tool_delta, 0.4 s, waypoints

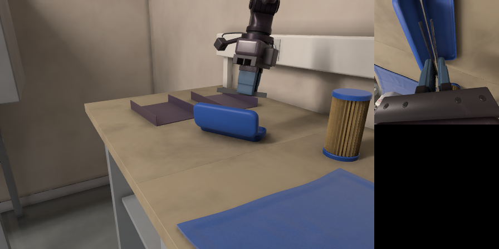R 134 139 611, -17 98 -12, 57 20 80, 8. Camera 254, -1 34 94, 100 2 0

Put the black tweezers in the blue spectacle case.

R500521511500500500492
